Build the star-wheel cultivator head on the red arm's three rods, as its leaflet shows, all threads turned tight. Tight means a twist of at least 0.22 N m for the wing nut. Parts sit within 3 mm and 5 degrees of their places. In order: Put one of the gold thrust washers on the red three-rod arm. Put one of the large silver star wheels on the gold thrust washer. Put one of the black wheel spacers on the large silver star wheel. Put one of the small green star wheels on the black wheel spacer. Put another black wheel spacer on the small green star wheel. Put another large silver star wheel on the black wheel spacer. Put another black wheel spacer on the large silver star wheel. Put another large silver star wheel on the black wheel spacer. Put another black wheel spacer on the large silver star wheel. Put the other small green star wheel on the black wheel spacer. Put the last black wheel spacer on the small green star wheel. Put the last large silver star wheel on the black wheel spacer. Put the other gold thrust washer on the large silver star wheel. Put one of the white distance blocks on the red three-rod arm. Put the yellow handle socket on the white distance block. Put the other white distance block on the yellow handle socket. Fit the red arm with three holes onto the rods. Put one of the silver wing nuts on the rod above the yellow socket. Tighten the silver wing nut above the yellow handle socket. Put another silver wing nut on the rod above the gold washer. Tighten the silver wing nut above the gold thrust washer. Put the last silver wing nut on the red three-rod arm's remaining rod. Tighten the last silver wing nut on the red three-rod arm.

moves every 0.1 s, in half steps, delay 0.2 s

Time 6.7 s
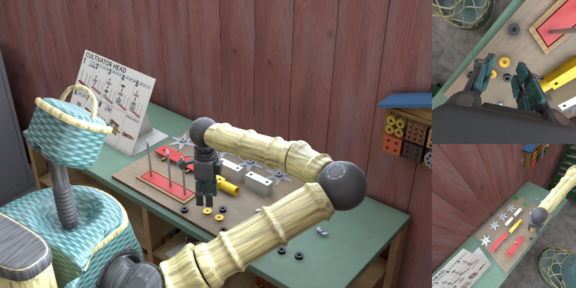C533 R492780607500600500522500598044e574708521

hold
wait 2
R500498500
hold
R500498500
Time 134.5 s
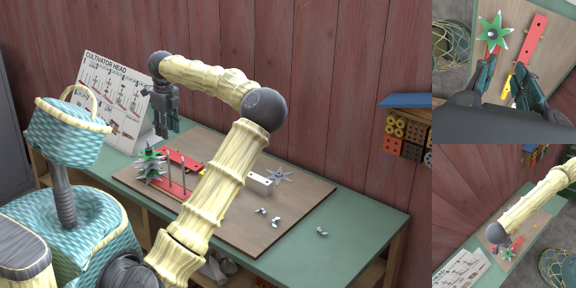C533 R467749658500600500567500575038e537681558

R615540497e556534466
R616540495e554536465
R615538497e550536465
R613540496498502499503e546536468
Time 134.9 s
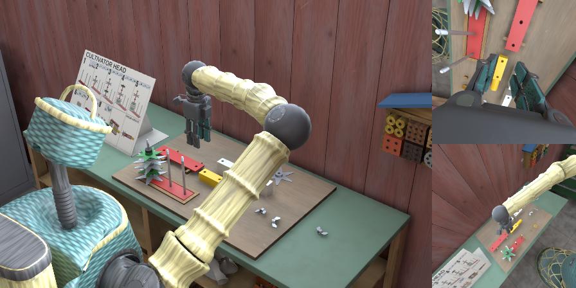C533 R492758657500600500566500575038e550689550

R613540496e544534469
R615540497501500498500e541534470
R615538497e538536470
R613538496e535536473
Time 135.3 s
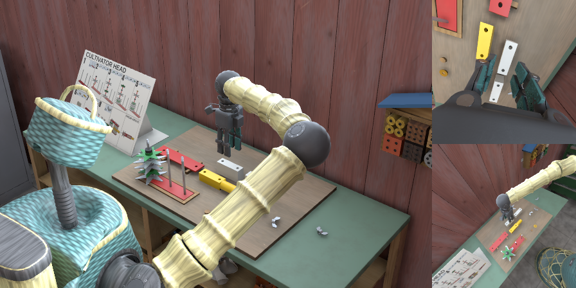C533 R517767656499600499567501574041e560697543

R612540498e531536476
R607538498e526534480
R585538497e521530486
R557532499e515522492
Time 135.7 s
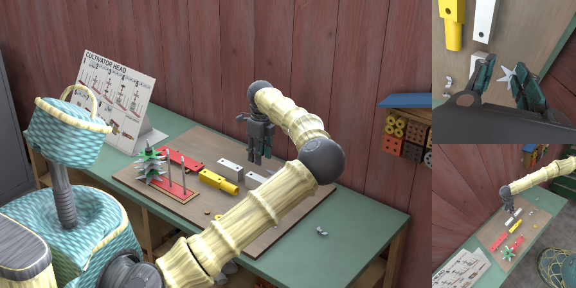C533 R542775655500600500567500574041e567705538

R528518499
hold
R497500501
hold
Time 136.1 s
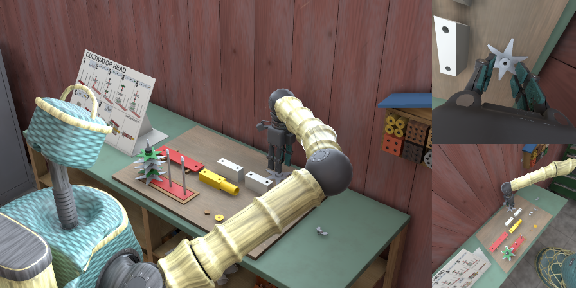C533 R554781655500600500567500574041e569708537

hold
hold
hold
hold
hold
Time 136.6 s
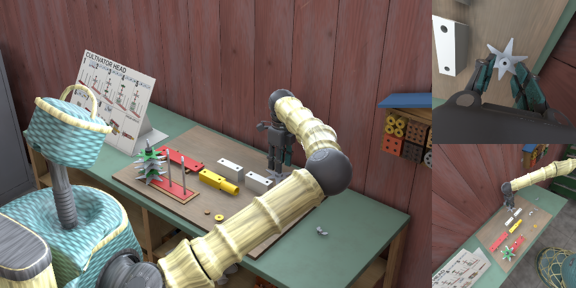C533 R553781655500600500567500574041e569708537

R498498499
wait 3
R498518504
R497538505
R498542504
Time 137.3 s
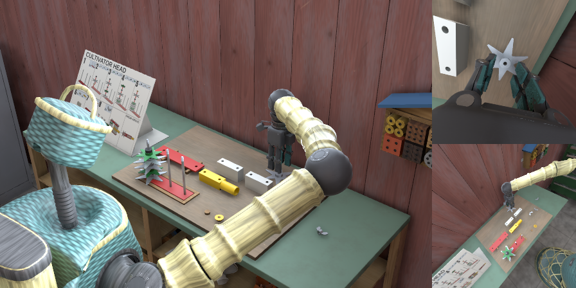C533 R553781655500600500567500574041e569708537

R499532502e506518506
R498518499
hold
hold
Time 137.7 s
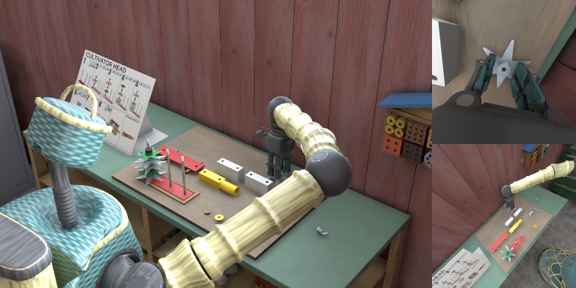C533 R553789656500600500567500574041e570712538

R499498502500500500474
R500498500
hold
hold
